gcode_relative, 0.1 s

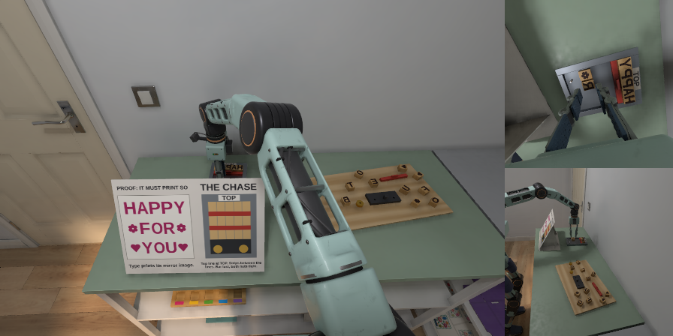R 651 230 878, -1 -1 -100, 100 -6 -1, 34. Base. Camera 1 133 1567, 71 -2 -71, -3 -100 0

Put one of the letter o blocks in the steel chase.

G91 G1 X0.1 Y0.1 Z2.9
